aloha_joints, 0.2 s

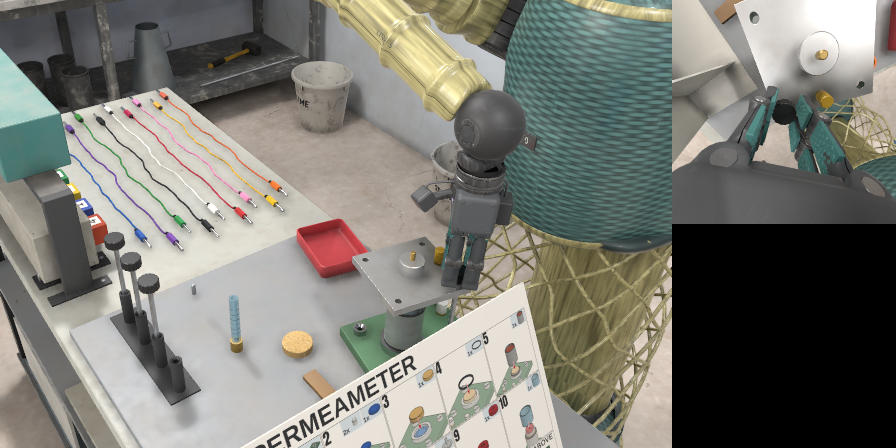R joints 116 7 76 113 -70 -71 -42, 500 211 214, 1 0 -100, -61 -79 0, 26. Torso joints 619. Base. Camera 1047 772 840, -41 -69 -59, -87 49 4
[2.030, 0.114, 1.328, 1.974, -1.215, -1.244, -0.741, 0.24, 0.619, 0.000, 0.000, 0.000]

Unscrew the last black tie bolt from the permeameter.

[1.979, 0.124, 1.375, 1.972, -1.251, -1.301, -1.171, 0.18, 0.618, 0.000, 0.000, 0.000]
